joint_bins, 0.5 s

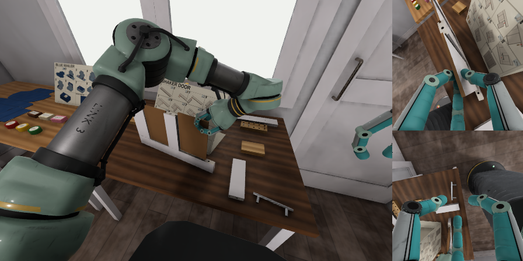R joints 136 51 -102 111 -101 128 56, 382 -263 338, 0 0 -100, -75 66 0, 45, tips 0 -31 146, 27 16 146, -26 15 146. L joints 119 2 -118 88 -136 140 8, 519 132 236, 16 72 -68, 98 -19 3, 1, tips 0 14 146, 5 -2 145, -5 -2 144. Torso joints 280. Base. Head 16 38. Camera 109 23 548, 75 22 -62, 28 -96 0

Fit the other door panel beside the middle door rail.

128 128 128 128 128 128 128 81 128 128 128 128 128 128 128 128 128 128 129 126 129 128 128 127 35 128 128 128 128 128 128 128 128 128 128 128 128 128 128 128
